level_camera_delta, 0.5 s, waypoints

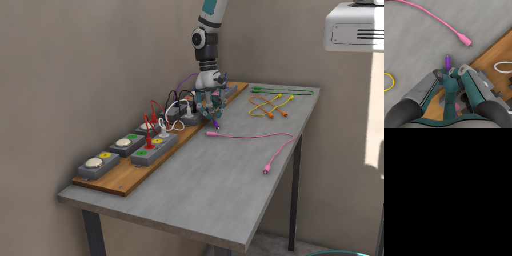R 54 429 1145, 9 97 -23, -82 20 54, 21, tips 0 20 116, -4 5 131, 9 11 147, 15 -15 89, -14 -4 147. Base. Camera 473, -2 38 92, 100 5 0

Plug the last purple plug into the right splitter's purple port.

R498516503499500500503t500504494i488501487m499501499r497499504l500500499
